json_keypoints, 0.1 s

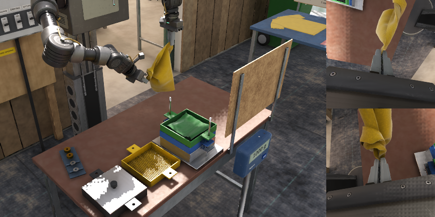R 424 13 233, -1 70 -71, 100 2 0, 2. L 448 172 394, 0 1 -100, -100 -1 0, 2. Base. Camera 1528 -982 1049, -58 60 -55, 71 70 1
{"right": {"points": [426.1, -71.8, 318.2, 413.2, 12.5, 233.0, 435.7, 12.8, 232.9]}, "left": {"points": [448.1, 170.6, 513.9, 437.1, 171.6, 393.9, 459.0, 171.9, 393.9]}, "base": [0.0, 0.0, 0.000]}

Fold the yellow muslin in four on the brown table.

{"right": {"points": [424.7, -70.3, 319.0, 400.3, 13.9, 233.6, 448.8, 14.3, 233.9]}, "left": {"points": [448.3, 170.5, 514.0, 438.2, 171.5, 394.0, 458.2, 171.8, 394.0]}}
